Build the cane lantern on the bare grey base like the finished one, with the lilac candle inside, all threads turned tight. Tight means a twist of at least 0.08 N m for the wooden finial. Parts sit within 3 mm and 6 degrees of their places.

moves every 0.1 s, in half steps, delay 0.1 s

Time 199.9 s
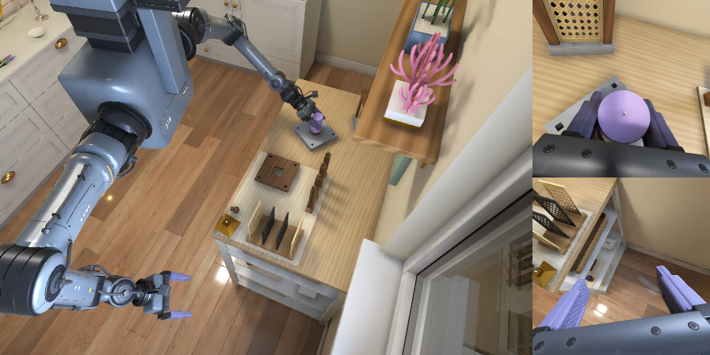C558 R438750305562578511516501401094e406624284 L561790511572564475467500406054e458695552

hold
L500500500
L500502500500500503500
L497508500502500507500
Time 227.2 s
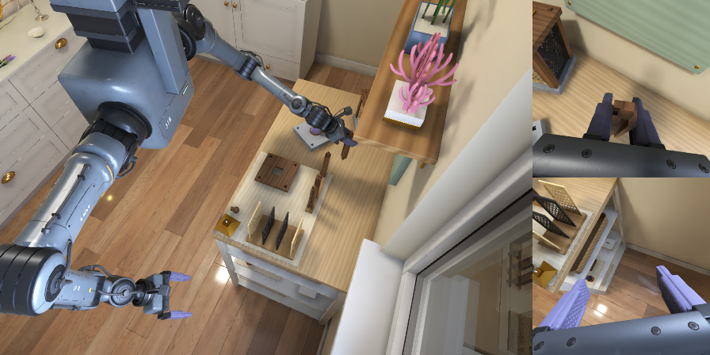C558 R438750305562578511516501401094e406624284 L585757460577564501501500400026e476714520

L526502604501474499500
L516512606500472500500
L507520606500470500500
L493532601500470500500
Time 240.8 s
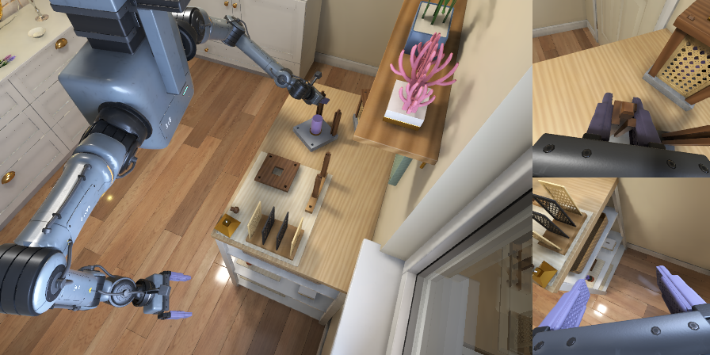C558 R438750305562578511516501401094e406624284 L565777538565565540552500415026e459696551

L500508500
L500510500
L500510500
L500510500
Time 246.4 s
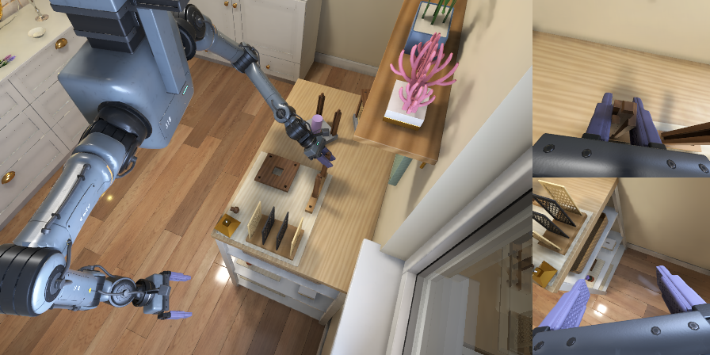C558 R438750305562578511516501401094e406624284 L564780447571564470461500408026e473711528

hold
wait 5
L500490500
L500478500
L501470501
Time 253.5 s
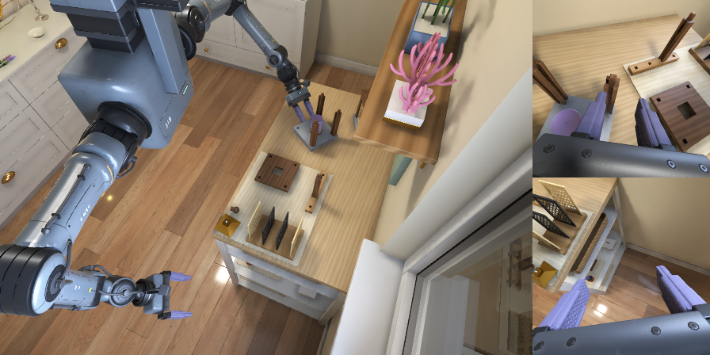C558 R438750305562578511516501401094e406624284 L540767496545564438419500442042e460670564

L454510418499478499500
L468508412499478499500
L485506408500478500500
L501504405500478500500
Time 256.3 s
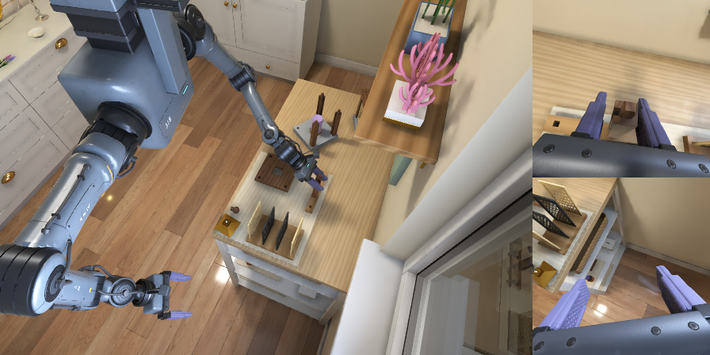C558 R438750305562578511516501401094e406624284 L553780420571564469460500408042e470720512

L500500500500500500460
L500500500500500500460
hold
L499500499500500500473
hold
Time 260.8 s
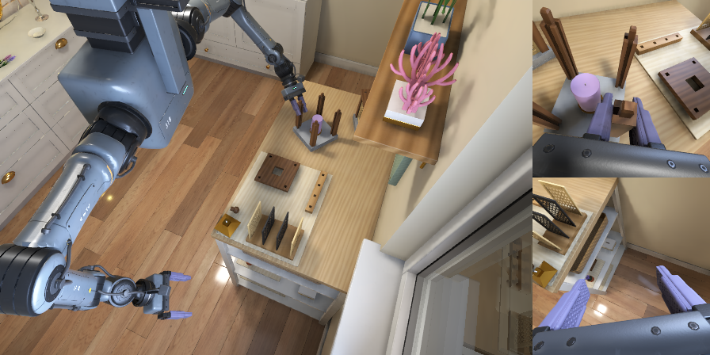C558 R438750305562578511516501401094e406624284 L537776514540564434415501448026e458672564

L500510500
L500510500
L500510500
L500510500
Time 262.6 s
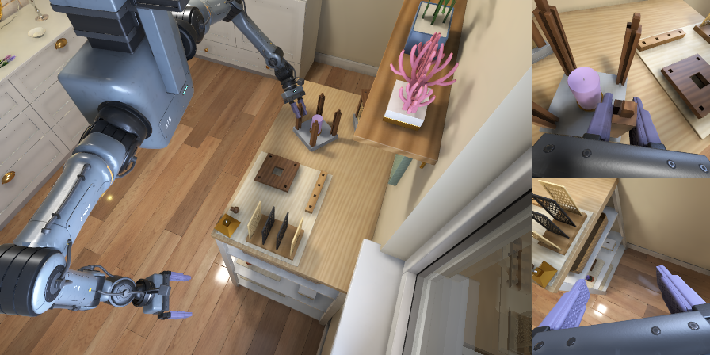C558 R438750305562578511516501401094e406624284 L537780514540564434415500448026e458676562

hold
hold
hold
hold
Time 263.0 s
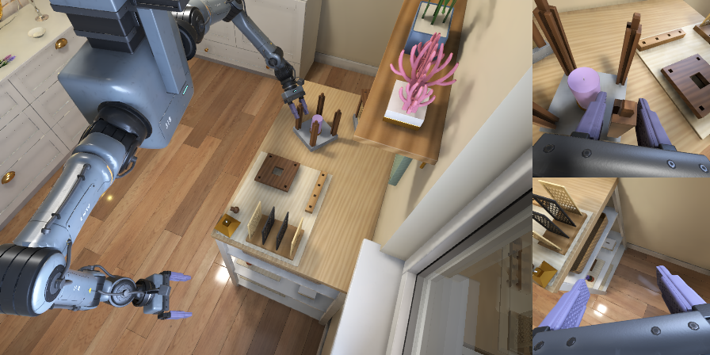C558 R438750305562578511516501401094e406624284 L537780514540564434415500448042e458676562

hold
hold
hold
hold
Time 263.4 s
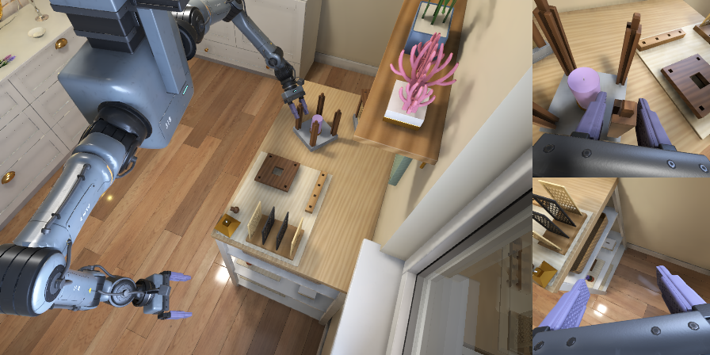C558 R438750305562578511516501401094e406624284 L537780514540564434415500448042e458676562

hold
L493492510
L487482523
L480472533
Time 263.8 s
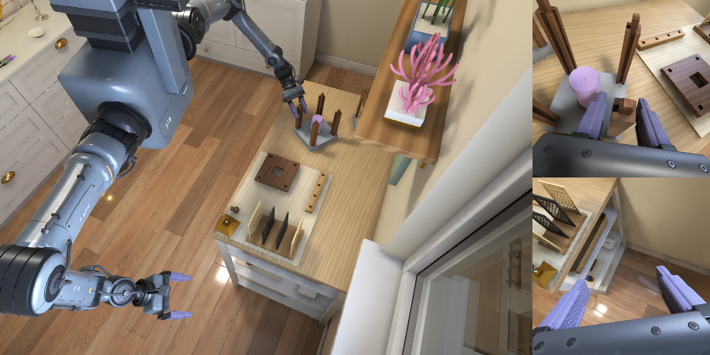C558 R438750305562578511516501401094e406624284 L536779515540564434415500448042e458675563

L477466536
L476464538
L474464533500500500482
L461466512500506500500
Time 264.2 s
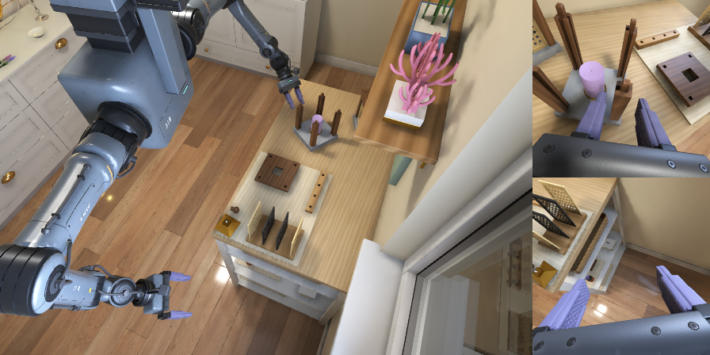C558 R438750305562578511516501401094e406624284 L531772523540564435415501448042e456665566

L446470485500514500500
L439480451499518501500
L437492424499520501500
L436500410499520499500
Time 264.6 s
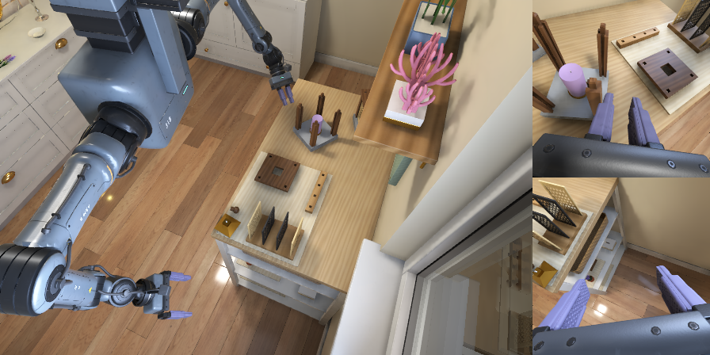C558 R438750305562578511516501401094e406624284 L519766517533564431410500457024e456654568

L438500408500520500500
L443498408500520500500
L450498404500520500500
L457500399500520500500
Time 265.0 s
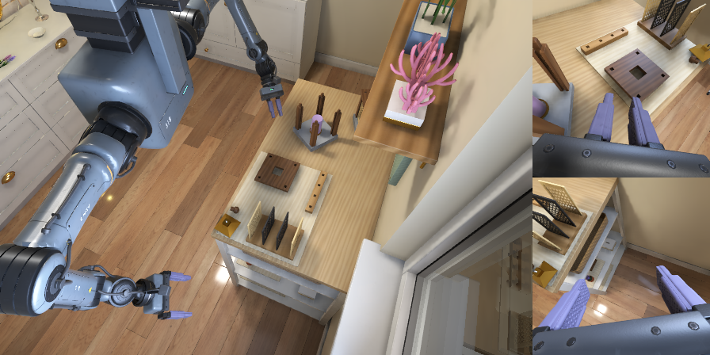C558 R438750305562578511516501401094e406624284 L506766497523564427404501471024e456654568

L464500398500520500500
L473498398500520500500
L480498396499520501500
L484500394499520501500
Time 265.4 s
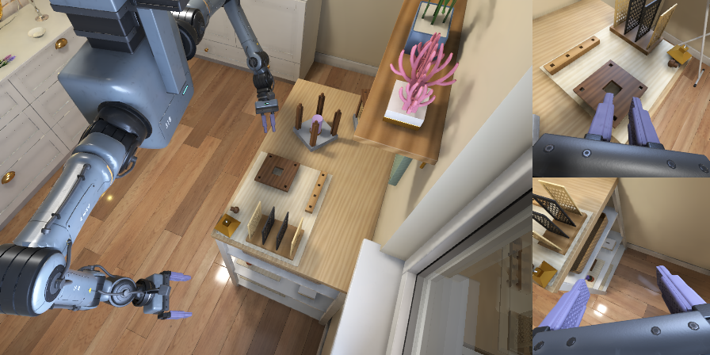C558 R438750305562578511516501401094e406624284 L498766475512564424401501486024e456663566

L486500396500518500500
L486498396500518500500
L484498394500518500500
L486500396500518500500
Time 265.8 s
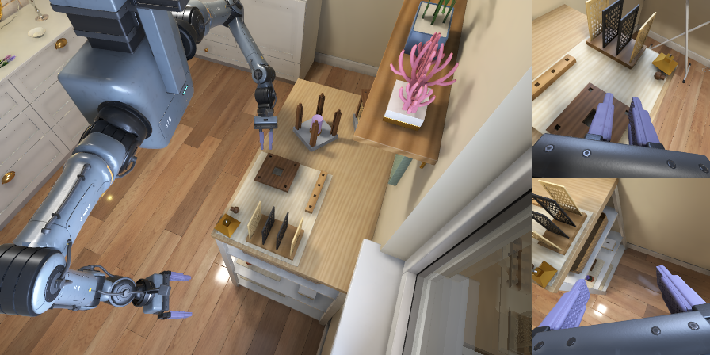C558 R438750305562578511516501401094e406624284 L495766451501564423400501500024e459680560

L484500397501518501500
L484500397501518501500
L486500396500520500500
L486498396500520500500
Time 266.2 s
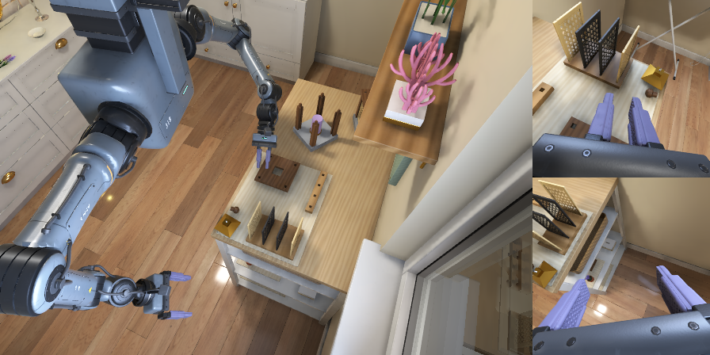C558 R438750305562578511516501401094e406624284 L491766428490564424401500514024e466697547

L486498396500518500500
L484500397500518500500
L484500397500518500500
L486500401501516499500
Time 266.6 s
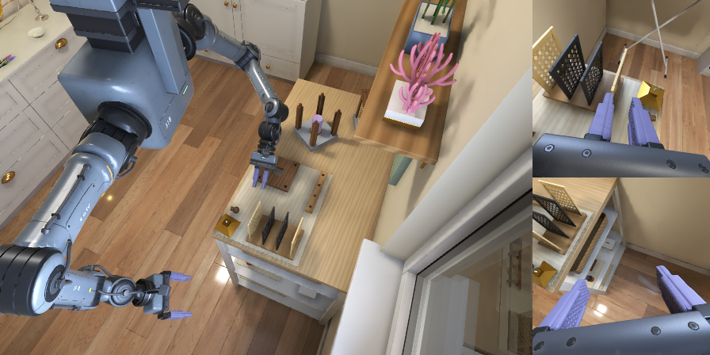C558 R438750305562578511516501401094e406624284 L488766405479564426404500528024e475709528

L486500410501516499500
L489500432500512500500
L494498456500508500500
L497500480
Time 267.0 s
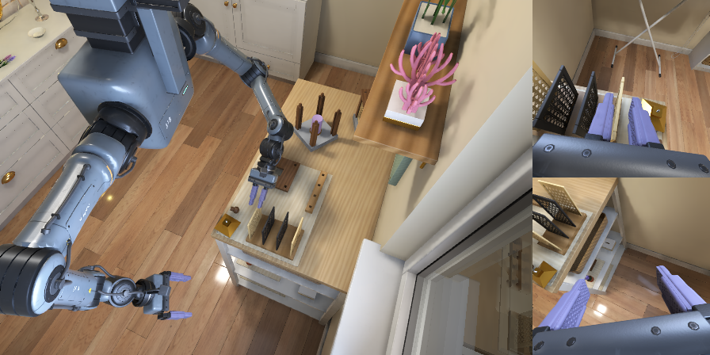C558 R438750305562578511516501401094e406624284 L485766388471564429407501538024e483713509

hold
hold
hold
L497512494
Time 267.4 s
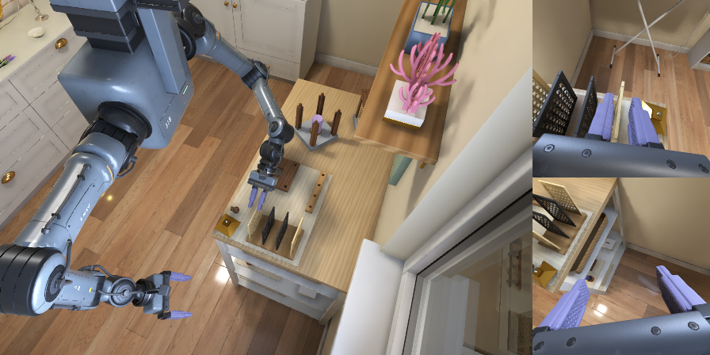C558 R438750305562578511516501401094e406624284 L485766386471564429408501539024e484714506

L494526489
L490534485
L491534483
L494530486
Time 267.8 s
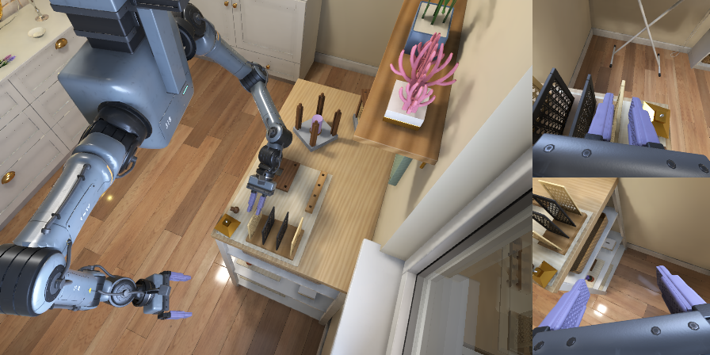C558 R438750305562578511516501401094e406624284 L483772384470564429408501539024e483715504

L495522490
hold
L499504499
L501502501500500500476
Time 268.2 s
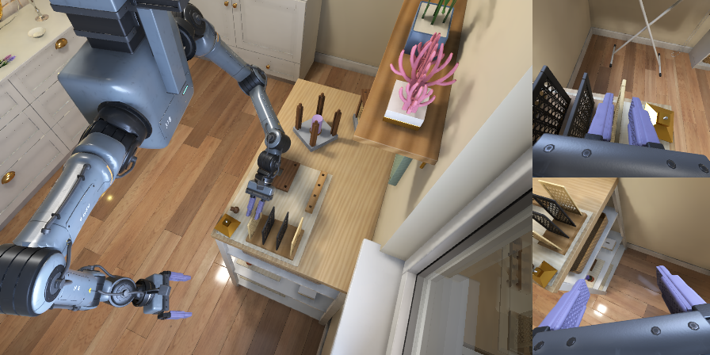C558 R438750305562578511516501401094e406624284 L482775382471564429408501539024e482717501

hold
hold
hold
hold
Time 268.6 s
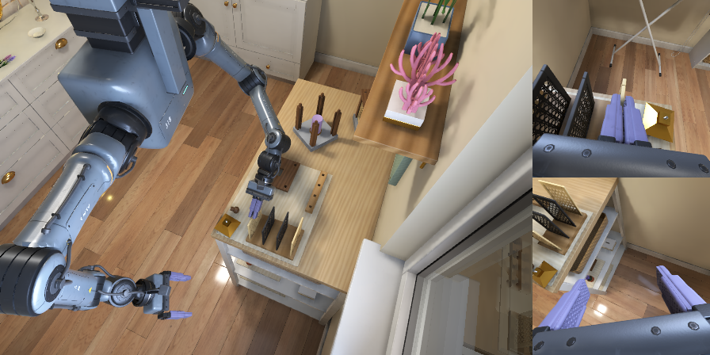C558 R438750305562578511516501401094e406624284 L482776382470564429408501539005e482717501

hold
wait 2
L500490500
L500478500
L500472500
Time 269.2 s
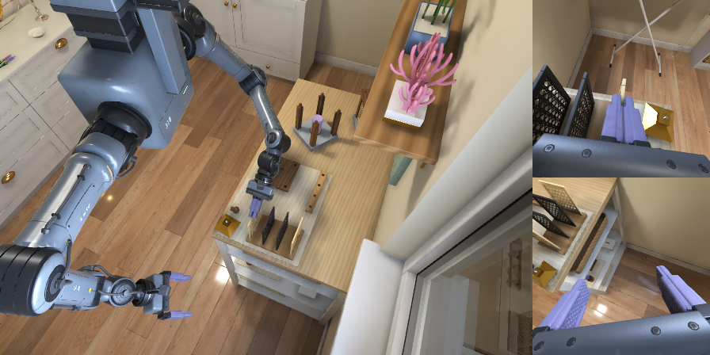C558 R438750305562578511516501401094e406624284 L482775382470564429408501539004e482716501

L500468500
L506452508500496500500
L513434521499492501500
L523428543500486500500
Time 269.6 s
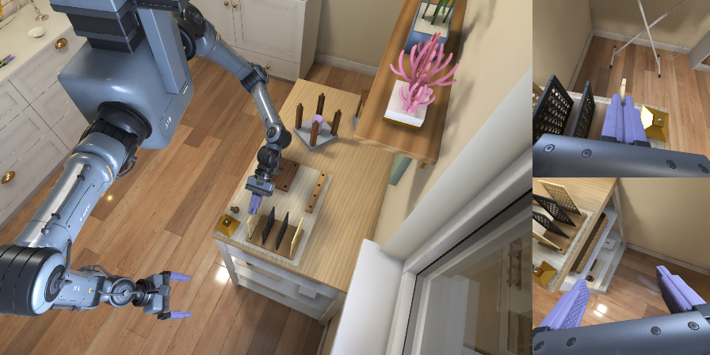C558 R438750305562578511516501401094e406624284 L483767383471564429407501538004e483715504

L532428560500482500500
L535430568500482500500e492474572
L535430568499482501500
L536434570500480503500
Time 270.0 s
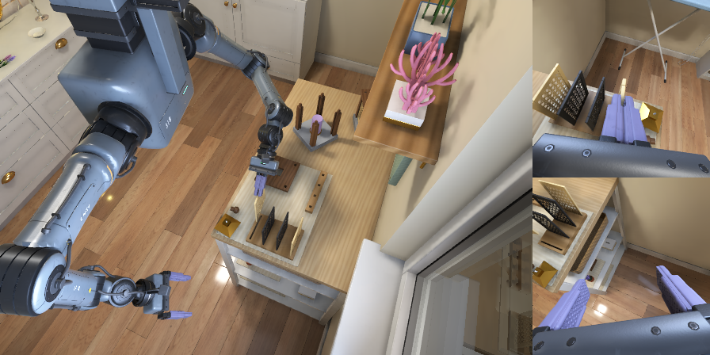C558 R438750305562578511516501401094e406624284 L489751395481564426403501526004e483709518

L539436572500480500500
L539442575500480500500
L541450579500480500500
L542458584500480500500
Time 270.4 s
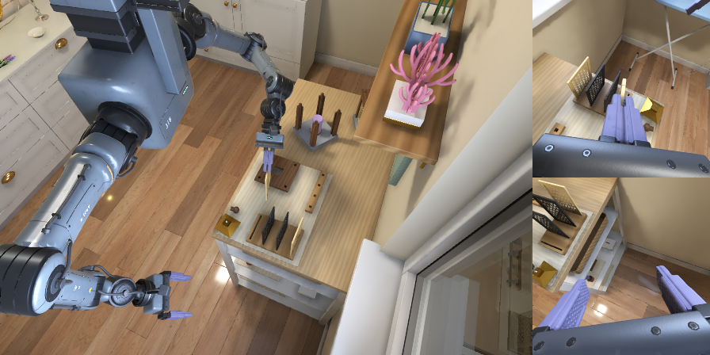C558 R438750305562577511516501401094e406624284 L498737411492564424401500511004e481700534

L545464586500480500500
L547474591500480500500
L548482592500480500500
L547490593500480500500
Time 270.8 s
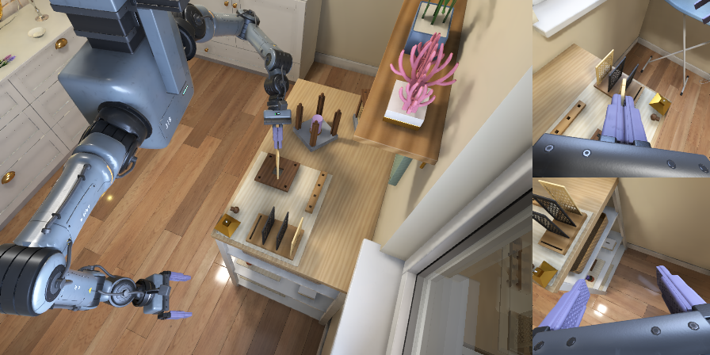C558 R438750305562578511516501401094e406624284 L508729430504564424400500495004e474686551

L547498593500482500500
L548500595500482500500
L548500595500482500500
L547500596500480500500
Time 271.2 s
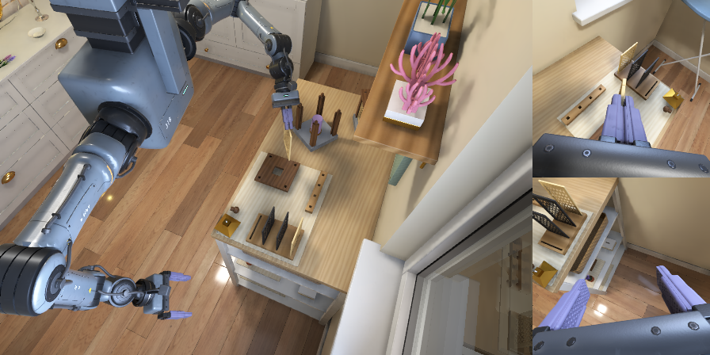C558 R438750305562578511516501401094e406624284 L518727450514564425402500481004e464669562

L547502596499480499500
L548502595500482500500
L548500595500482500500
L547500596500480500500
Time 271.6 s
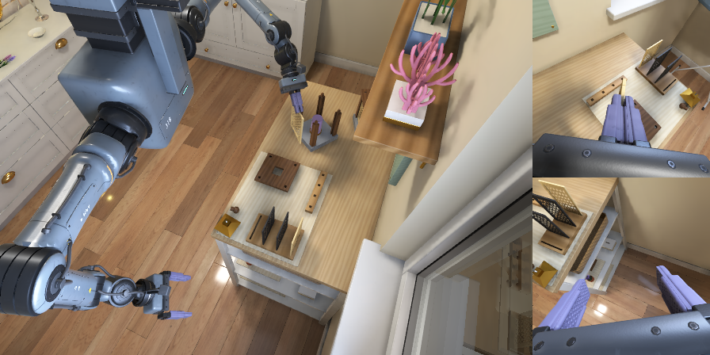C558 R438750305562578511516501401094e406624284 L529728471525564428405500467004e459651567

L545502595500480500500
L544502591500482500500
L541500582500484500500
L532500563500488500500
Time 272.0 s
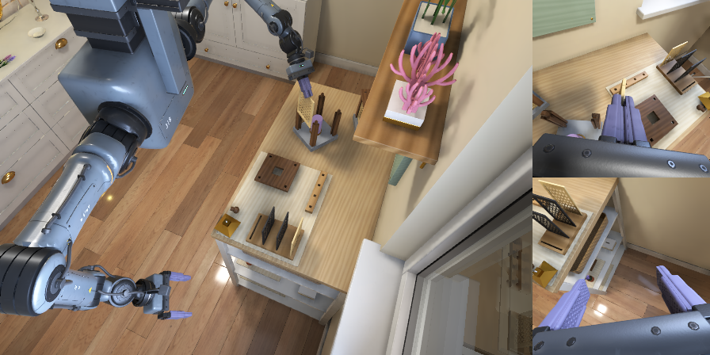C558 R438750305562578511516501401094e406624284 L539728492535564432411500454004e456641567

L521500542500492500500
L509502520
L503500506501498499500
hold
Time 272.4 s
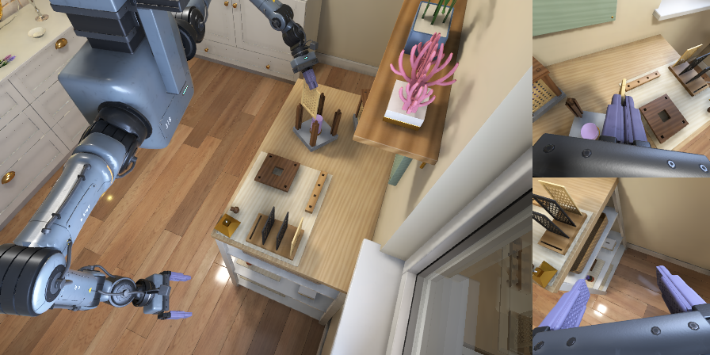C558 R438750305562578511516501401094e406624284 L544728502539564434414499449004e456639567

hold
L500500500
L500504500
L503510500500498500500
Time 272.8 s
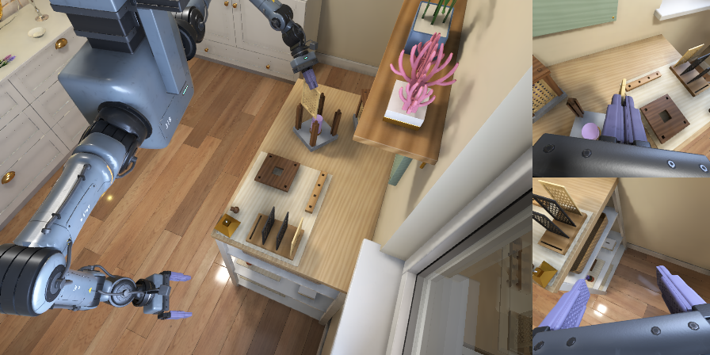C558 R438750305562578511516501401094e406624284 L544728502540564434414500448004e456639567

L503512500
L500510500
L500510500
L500510500
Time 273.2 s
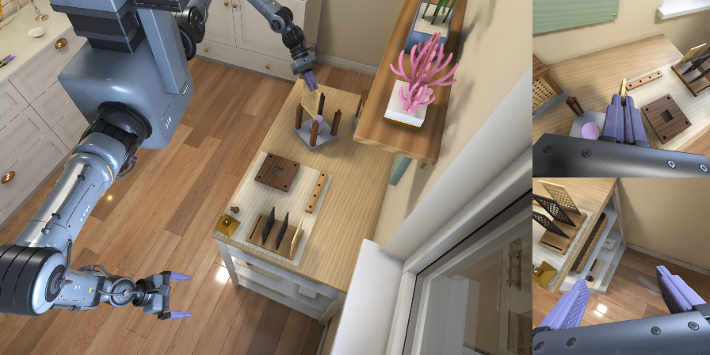C558 R438750305562578511516501401094e406624284 L544730502540564435415500448004e456640567

L500510500
L500510500
L500512500
L500512500
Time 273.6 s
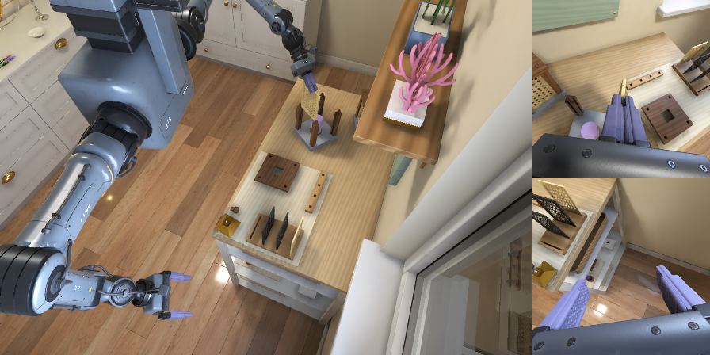C558 R438750305562578511516501401094e406624284 L544732502540564435415500448004e456642567

L500510500
L499512501
L499500499500500500500
L496498499501500501500
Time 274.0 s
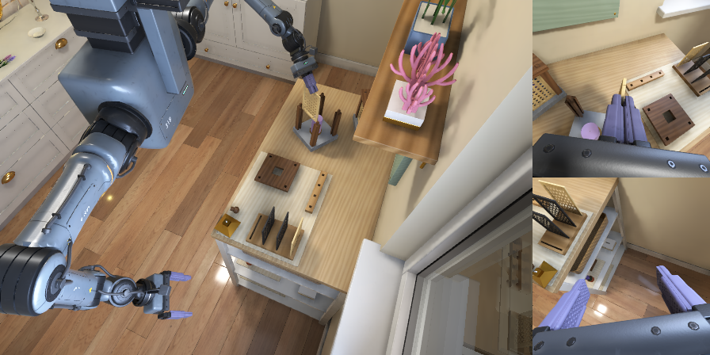C558 R439750305562577511516501401094e406624284 L545734502541563434415500448004e457644567

hold
hold
hold
hold
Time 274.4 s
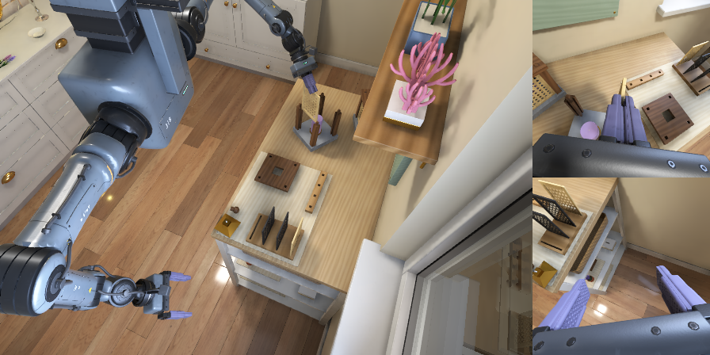C558 R438750305562578511516501401094e406624284 L544733502540564435415500448004e457643567

hold
hold
L500494500
L500490500
hold
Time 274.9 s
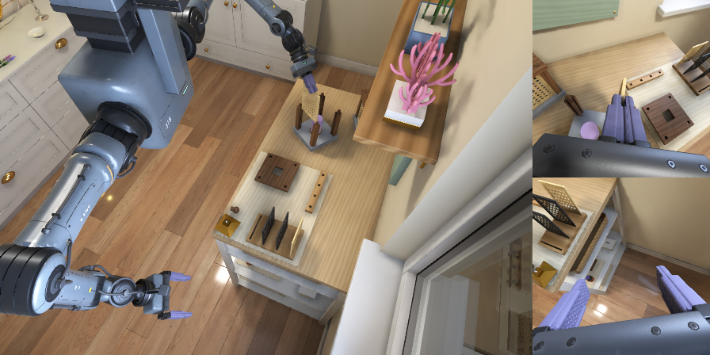C558 R438750305562578511516501401094e406624284 L544733502540564435415500448004e456643567

hold
L500500500
hold
L500500500501500501500
L500502500504500504500
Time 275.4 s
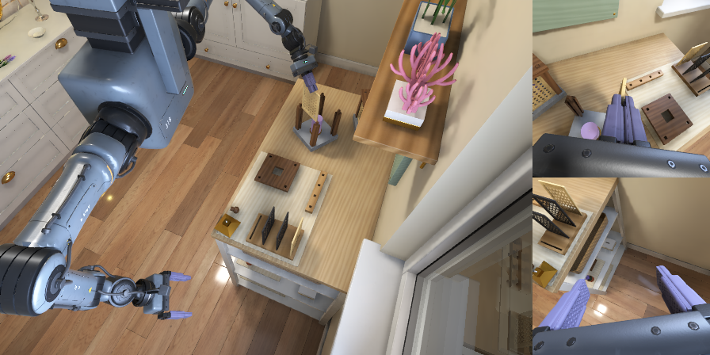C558 R438750305562578511516501401094e406624284 L544732502540564435415500448004e456642567

L499504499506500505500
L497508500504500504500
L499510501504500501500
L500510500
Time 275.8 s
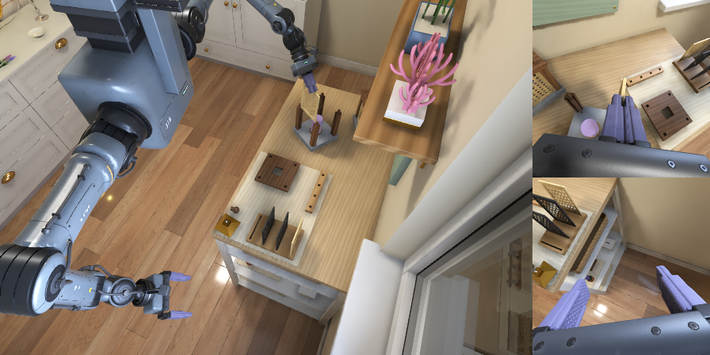C558 R438750305562578511516501401094e406624284 L544733502539567437415499448004e457643567

L500510500
hold
hold
hold
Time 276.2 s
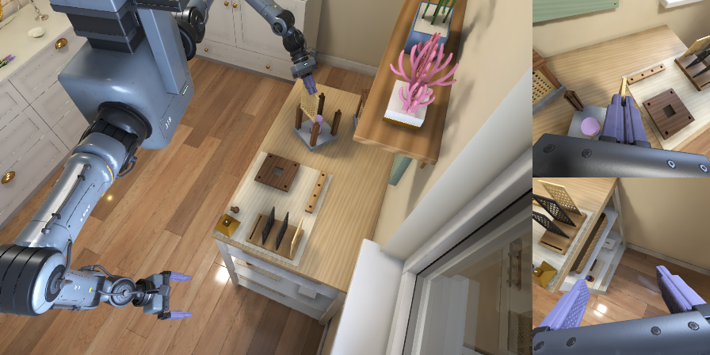C558 R438750305562578511516501401094e406624284 L544735502539568438415500448004e457644567

L500522500
L500546500
L499564499
L500572500
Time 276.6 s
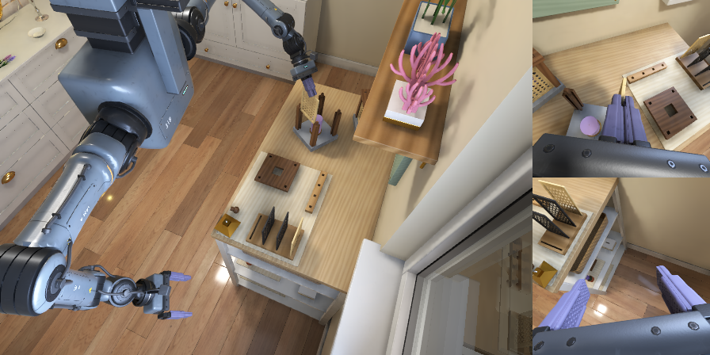C558 R438750305562578511516501401094e406624284 L544740502538568438415500448004e458648567

L500576500500500500500
L500576500
L499576501
L499570501
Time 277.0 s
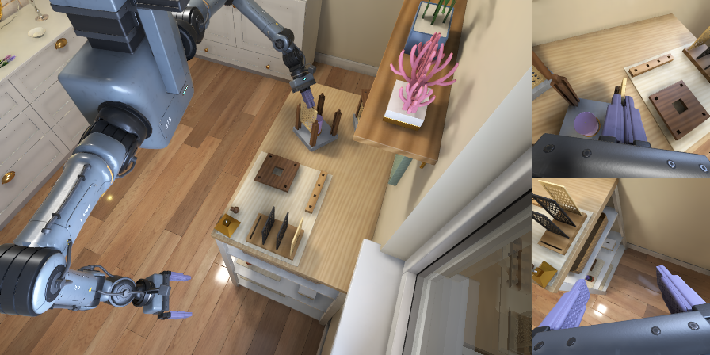C558 R438750305562578511516501401094e406624284 L544756502538568437415500448004e459662566

L500554500
L500538500
L500526500
L500518500
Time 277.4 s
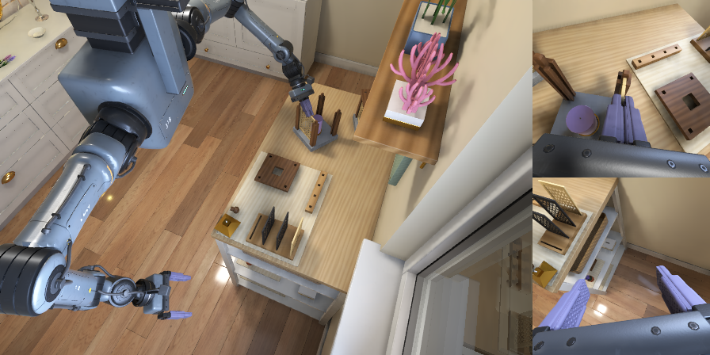C558 R438750305562578511516501401094e406624284 L544768502538568437415500448004e460673563

L500510500
hold
hold
L500502500500500500518
